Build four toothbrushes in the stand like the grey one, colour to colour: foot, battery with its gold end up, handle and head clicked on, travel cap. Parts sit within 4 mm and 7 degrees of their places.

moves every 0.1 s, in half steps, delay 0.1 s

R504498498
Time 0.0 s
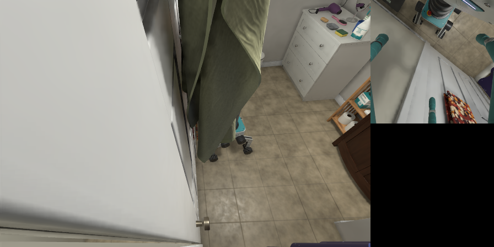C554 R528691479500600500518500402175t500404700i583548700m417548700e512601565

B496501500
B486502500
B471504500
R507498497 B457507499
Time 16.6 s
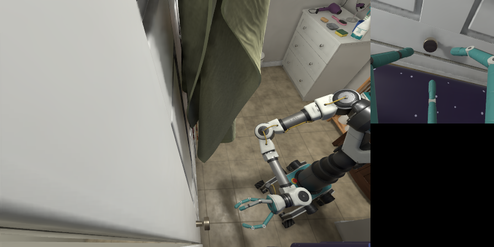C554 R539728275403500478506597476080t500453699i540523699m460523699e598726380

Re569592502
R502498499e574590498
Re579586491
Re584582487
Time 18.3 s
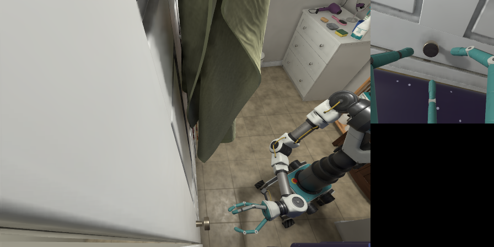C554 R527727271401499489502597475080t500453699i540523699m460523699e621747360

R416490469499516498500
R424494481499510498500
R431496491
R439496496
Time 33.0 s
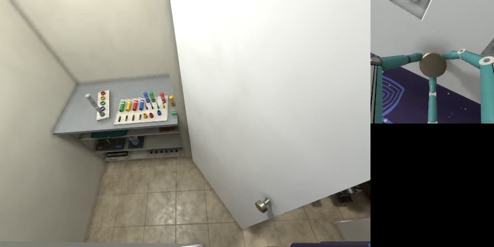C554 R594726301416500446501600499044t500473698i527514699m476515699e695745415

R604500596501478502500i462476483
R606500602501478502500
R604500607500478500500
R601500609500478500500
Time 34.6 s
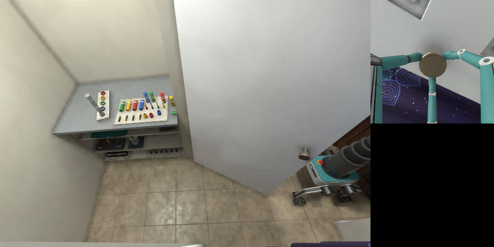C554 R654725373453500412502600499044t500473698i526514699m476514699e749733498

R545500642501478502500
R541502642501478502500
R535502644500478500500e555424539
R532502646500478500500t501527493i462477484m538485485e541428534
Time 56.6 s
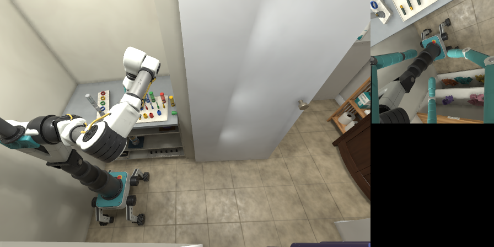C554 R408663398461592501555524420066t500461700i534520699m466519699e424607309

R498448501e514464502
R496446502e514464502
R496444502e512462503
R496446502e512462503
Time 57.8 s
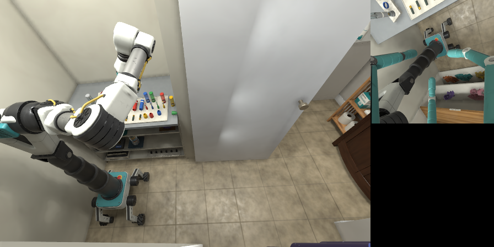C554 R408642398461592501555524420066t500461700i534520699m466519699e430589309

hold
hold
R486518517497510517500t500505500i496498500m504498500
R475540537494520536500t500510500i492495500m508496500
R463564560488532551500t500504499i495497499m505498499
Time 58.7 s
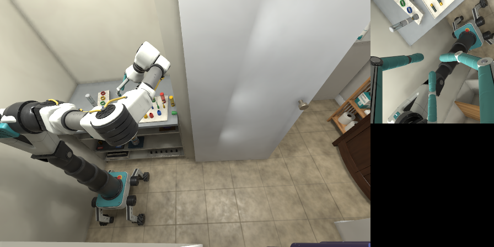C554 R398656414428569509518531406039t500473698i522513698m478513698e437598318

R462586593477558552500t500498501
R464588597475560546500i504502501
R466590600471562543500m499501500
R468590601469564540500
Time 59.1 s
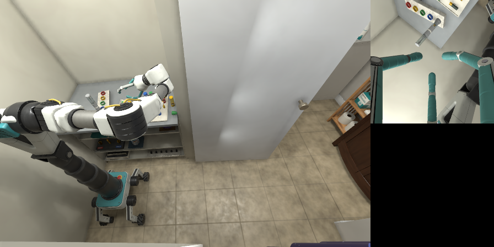C554 R392669431417549526479516404044t500472699i525514699m475514700e441605326

R469590603468566536500
R473588606466566532500
R473584606465568529500
R475580607463568525500
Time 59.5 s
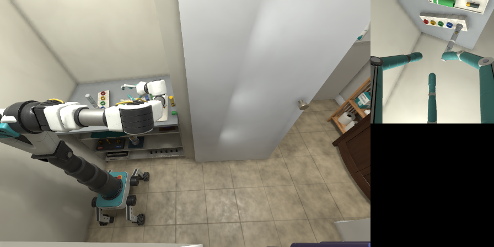C554 R388683450422539548445491417044t500472699i525514699m475514700e445612335

R478574604461568521500
R482566602458568519500
R486558598457568517500
R491548589456568515500
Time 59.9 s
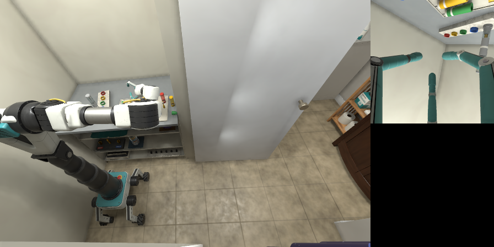C554 R386696469438544565421466448044t500472699i525514699m475514700e447619344

R497538578457568510500
R504528564453568508500
R510518552451566504500
R516512532449564503500
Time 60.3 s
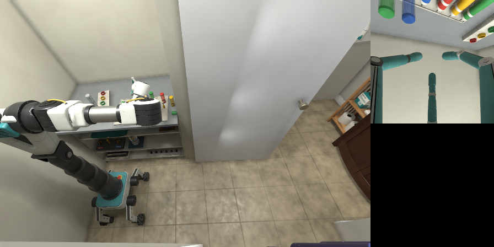C554 R389703481461558571412453491044t500472699i525514699m475514700e447625352

R523508512446560502500
R525504487442556502500
R527498466437552502500
R521490443431546502500
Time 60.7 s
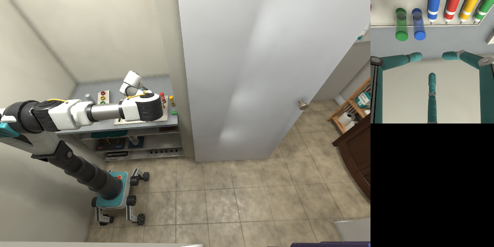C554 R394706481482579559418455535044t500472699i525514699m475514700e447626359

R515486426430540505500
R507478416433530508500
R499476419440522509500
R498478442459514507500
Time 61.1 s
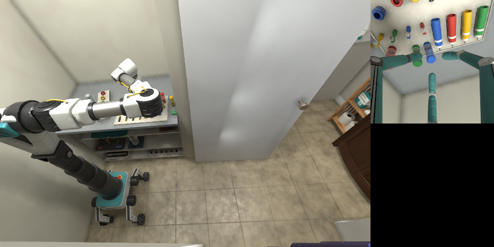C554 R397704467487595529429471564044t500472699i525514699m475514700e446626364

hold
R496494486
hold
hold
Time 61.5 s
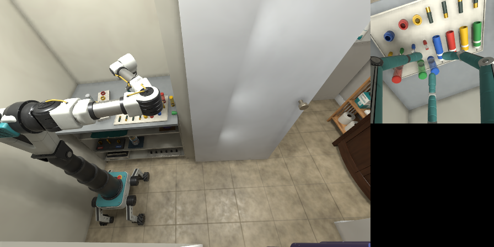C554 R396703463486597520432476569044t500472699i525514699m475514700e446626366

hold
R507516490498490496500
R515534480496480491500
R523552468493470488500
R528556464491462484500
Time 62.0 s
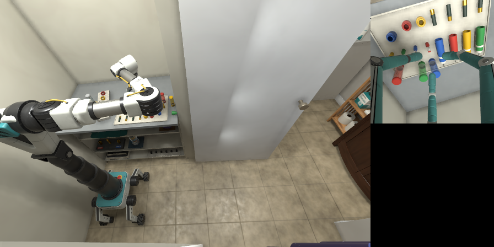C554 R398707461487598518427479565044t500472699i525514699m475514700e446626366

R527554462491458484500
R526552465491456484500
R523552468489456485500
R521558469489456485500
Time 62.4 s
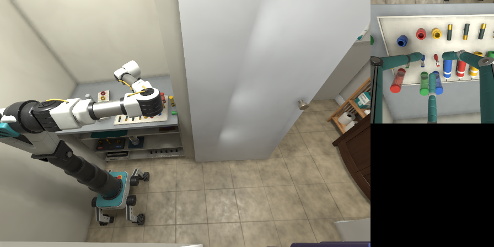C554 R403716455492599510412488547044t500472699i525514699m475514700e446627365

R520566471487456486500
R517572475488458488500
R513576481490466491500
R507574486493478494500
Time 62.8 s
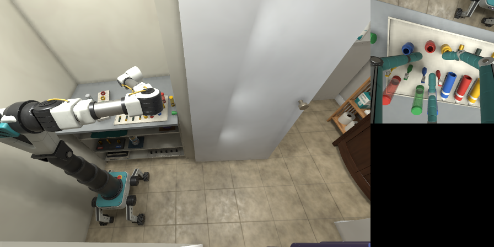C554 R407729450498600501402498522044t500472699i525514699m475514700e445630369

R503550492
R499526494499496498500
hold
hold
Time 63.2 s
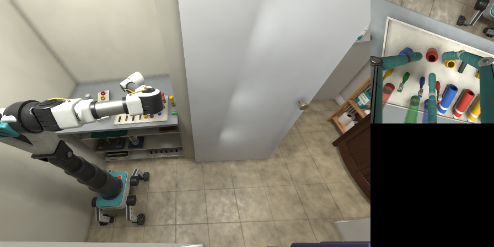C554 R408736449500600500401500517044t500472699i525514699m475514700e445632371

hold
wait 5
R497512499
R498528501
R497542499
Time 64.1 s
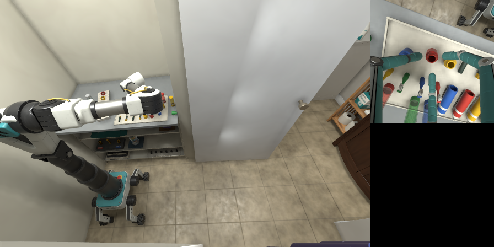C554 R408737449500600500401500517044t500472699i525514699m475514700e445632371

R498546501502500499500
R499542498
R498532496
R498518496
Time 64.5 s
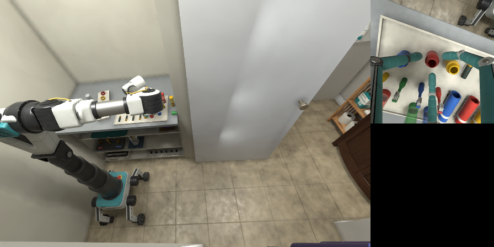C554 R408745449500600500401500517044t500472699i525514699m475514700e444635373

hold
hold
R497498499
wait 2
Rt500506500i496498500m505497500
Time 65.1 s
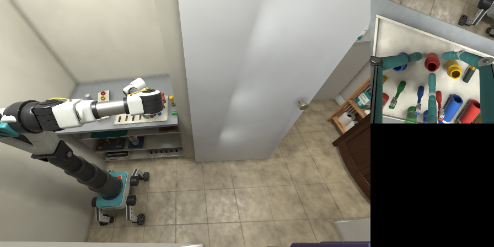C554 R408747449500600500401500517044t500472699i525514699m475514700e444635373

Rt500511500i491495500m510494500
Rt500501500i498499500m502499500
Rt500507498i491495498m509495497
Rt500504500i497499500m503498500
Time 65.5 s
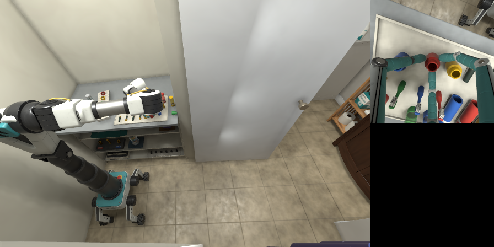C554 R408747449500600500401500517030t500478699i519511699m482510699e444635373

Rt500504501i497498501
Rt500502499i496497499m504497499
Rt500508496i487492495m513493495
Rt500514494i480489491m520489491
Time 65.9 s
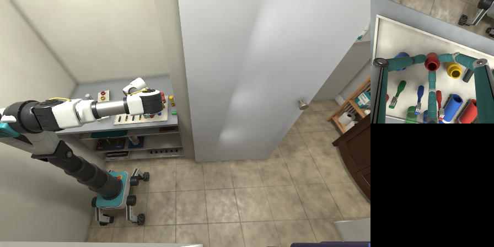C554 R408746449500600500401500517025t500481699i517509699m484509699e444635373

Rt500514495i481490492
hold
Ri482491493m519489492
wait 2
R497472499
R492446501
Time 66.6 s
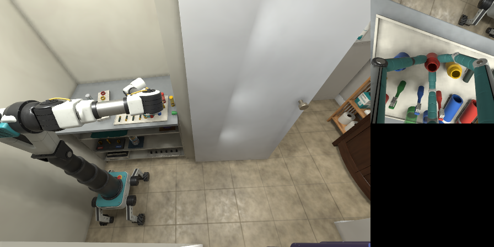C554 R408747449500600500401500517023t500482698i516508698m485509699e444635373

R473426514
R448424525e496486526
R419432545i481492493e487500554
R399440558
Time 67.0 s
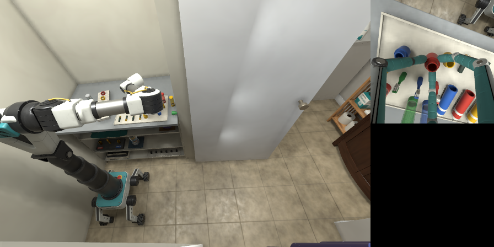C554 R405737451500600501401500517023t500482698i516508698m485509699e444633374

R387452565
R381458568
R379464569
R379468569
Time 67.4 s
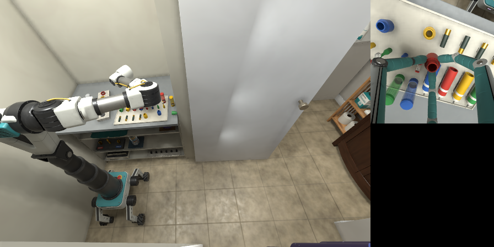C554 R388729461500600500401500517023t500482698i515509698m484509699e440636388

R378472569501500502500
R377474568t500512497e433510602
R378476569
R378478569
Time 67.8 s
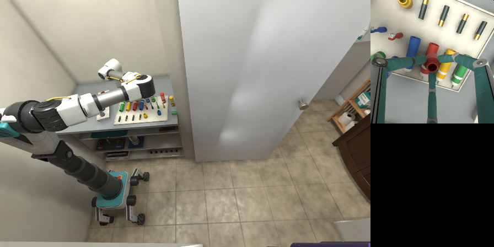C554 R366724475499600500401499517023t500482698i515509698m484509699e426639410

R378482569
R378484569
R378486569
R378488569501500502500e397504578
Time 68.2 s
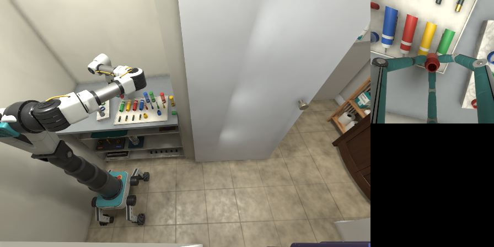C554 R346722486499600500401499517023t500482698i515509698m484509699e411641426

R376490570e391498575
R376492570e384500569
R376496570e377502563
R376498570
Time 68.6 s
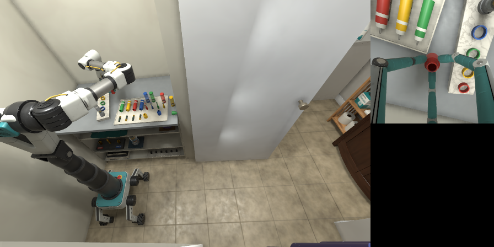C554 R328721497498600499401499517023t500482698i515509698m484509699e397641436

R378502569
R377508568m521489491
R380518566
R388528563
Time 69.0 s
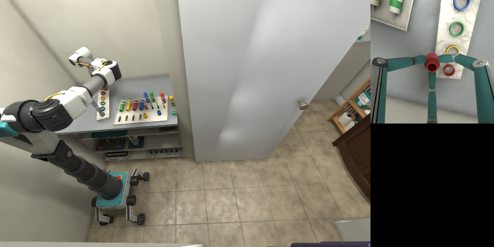C554 R306722511498600499402498517023t500482698i515509698m484509699e368642446

R412540548
R444544531
R473534514
R491518504
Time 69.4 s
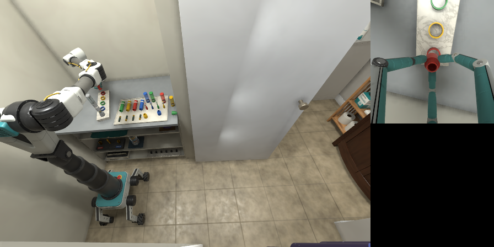C554 R292728519498600499401499517023t500482698i515509698m484509699e349645447

hold
hold
hold
hold
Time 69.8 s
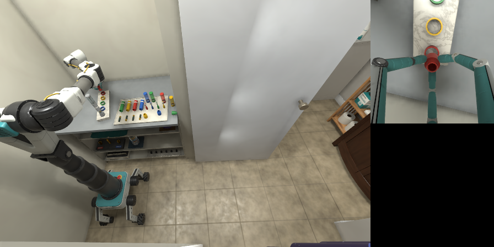C554 R291730519498600500401498517023t500482698i515509698m484509699e349645447

R498508496499500498500
R498520496
R498536496
R498542496499498498500
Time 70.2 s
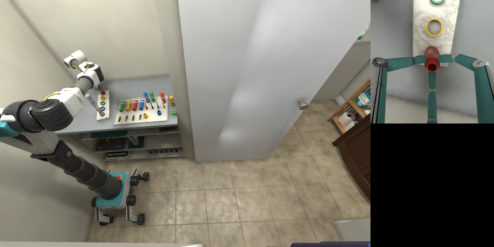C554 R292733519499600499402499517023t500482698i515509698m484509699e348647446

R498538496
R498530496
R498524496e482506499
R498522496t500511497i481493493
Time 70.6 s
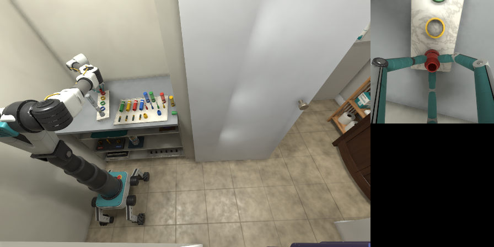C554 R292739519499600499401500516023t500482698i515509698m484509699e345649446

R497516497
hold
hold
hold
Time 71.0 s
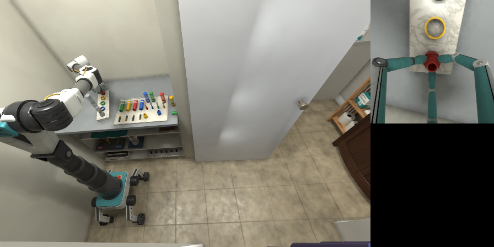C554 R291741519499600499401500516023t500482698i515509698m484509699e344650445

hold
hold
hold
R500498496
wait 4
